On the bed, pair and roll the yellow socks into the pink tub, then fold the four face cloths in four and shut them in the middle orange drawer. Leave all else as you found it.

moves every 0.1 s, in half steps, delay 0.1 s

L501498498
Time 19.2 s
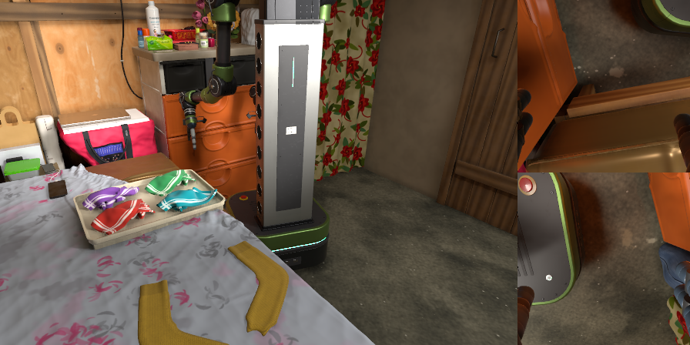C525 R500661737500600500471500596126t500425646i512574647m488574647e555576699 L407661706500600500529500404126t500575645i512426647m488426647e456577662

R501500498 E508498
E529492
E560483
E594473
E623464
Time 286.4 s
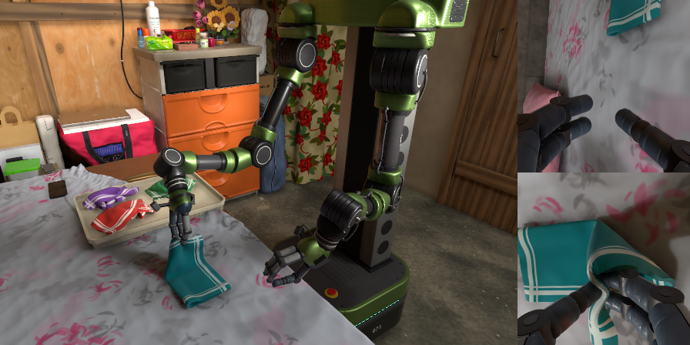C525 R440655470499597476439518578000t500491645i512505647m488505647e495617554 L506648421417552478545584529021t500519646i512482646m488482646e592629496

R525486466509502512500
R522490471508502510500
R518494478506502509500
R513496487
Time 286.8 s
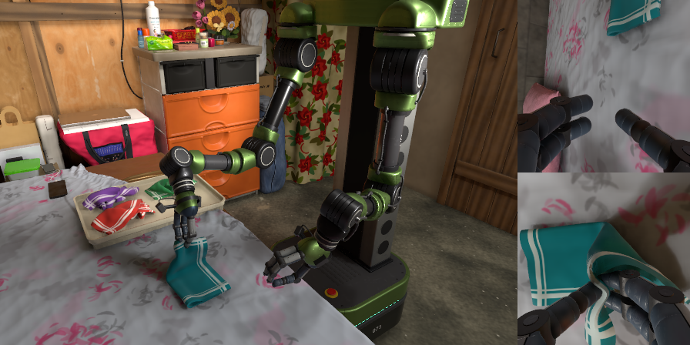C525 R444653466492598481439511579000t500491645i512505647m488505647e497616551 L506648421417552478545584529021t500519646i512482646m488482646e592629496

hold
hold
hold
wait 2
R496500507499500497500
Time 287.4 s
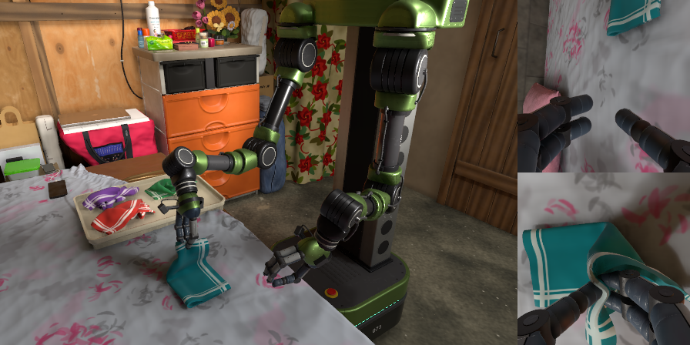C525 R445653465491598482440509579000t500491645i512505647m488505647e498616550 L506648421417552478545584529021t500519646i512482646m488482646e592629496

R492502514496498495500
R484506523494498491500
R480508530492498490500
R474514535491498488500
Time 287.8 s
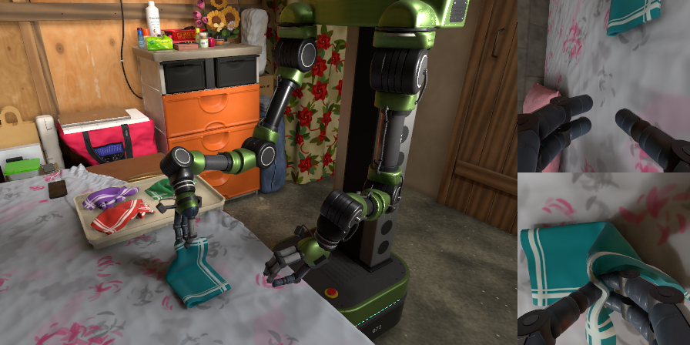C525 R443654467495598479439513578000t500491645i512505647m488505647e496616552 L507648421417552478545584529021t500519646i512482646m488482646e592629496

R474516538489498487500
R472520539488498485500
R472524539488498485500
R473528537489498487500
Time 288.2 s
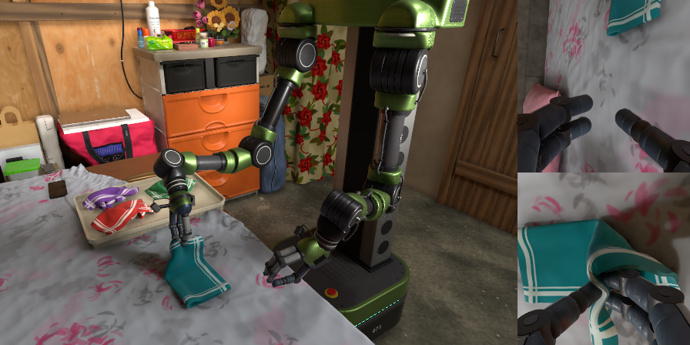C525 R438657473503596473440523577000t500491645i512505647m488505647e493616555 L506648421417552478545584529021t500519646i512482646m488482646e592629496

R476532535491498488500
R478534531492498490500
R481536531492498490500
R481538531493498489500
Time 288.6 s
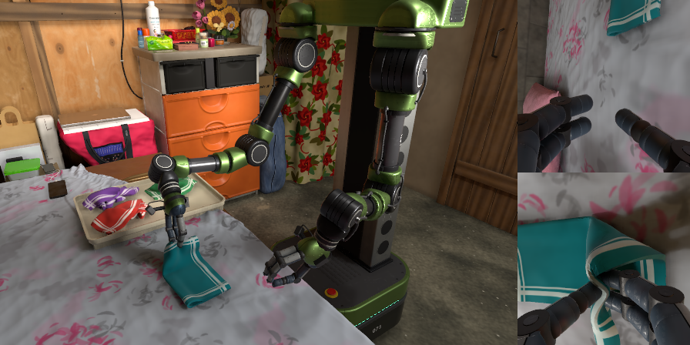C525 R434663478509595469441530575000t500491645i512505647m488505647e490616557 L506648421417552478545584529021t500519646i512482646m488482646e592629496

R481538528493498489500
R482538526493498489500
R484536523493500489500
R489530519494500491500
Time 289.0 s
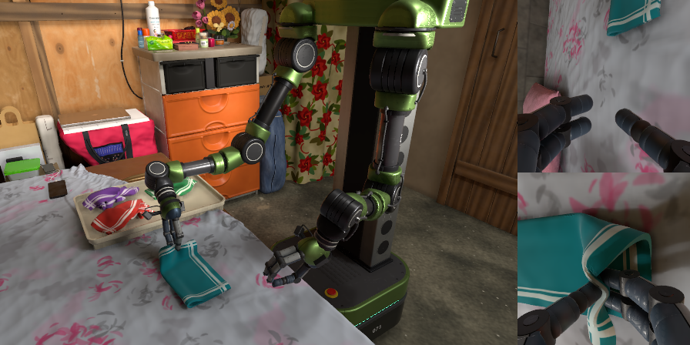C525 R431669482516592465442537573000t500491645i512505647m488505647e486614558 L506648421417552478545584529021t500519646i512482646m488482646e592629496

R491524515497500493500
R495514509498500496500
hold
hold
